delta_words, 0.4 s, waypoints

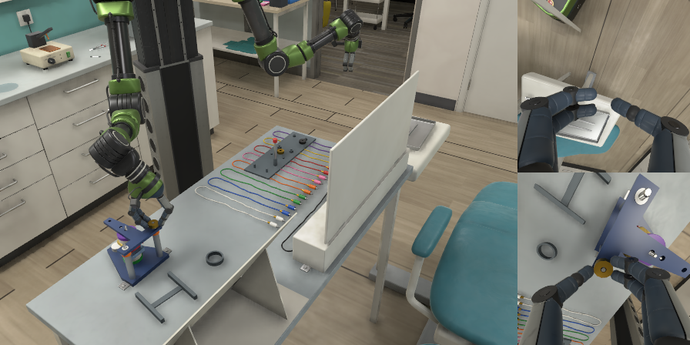R -310 771 941, -1 100 0, -100 -1 6, 23, tips 0 -23 144, 12 18 146, -12 17 146. L 371 728 1881, 0 100 -1, 34 1 94, 17, tips 0 18 130, 12 -17 131, -12 -16 130. Base. Camera 909, -2 55 83, 100 3 0

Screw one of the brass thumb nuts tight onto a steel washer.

R near 1 ccw 10 close 3t500501502i500499501m500499501 L right 0 close 1t500499500i500500500m500500500 B500500500
